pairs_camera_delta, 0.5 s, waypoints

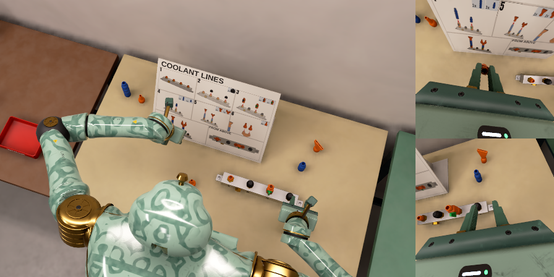R 297 206 1586, 22 -34 91, 95 29 -13, 34. L -111 -22 1623, 17 4 98, 89 42 -18, 16. Base. Camera 1663, -1 -38 -93

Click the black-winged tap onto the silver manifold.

R: position x=+0 y=+0 z=+0 | L: position x=+71 y=+45 z=-2 rotation rx=+0.1 ry=+12.6 rz=+30.7 grip=-16
